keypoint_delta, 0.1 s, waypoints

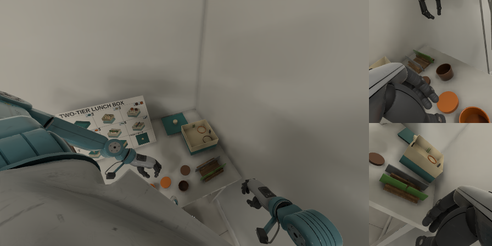R 245 547 106, 0 100 0, -9 0 100, 18, tips 15 30 124, 21 63 125, 4 63 125. L -154 595 204, 10 97 -22, -98 6 -20, 20, tips 15 -29 125, 21 -64 125, 4 -64 125. Base. Head 32 48. Camera 1442, 0 75 67, 100 0 0

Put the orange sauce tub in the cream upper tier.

R500500500500500496499500505t500499500i500501500m500500500 L495509472490500496499501497t500500499i500501500m499500500 B500500500 E495501
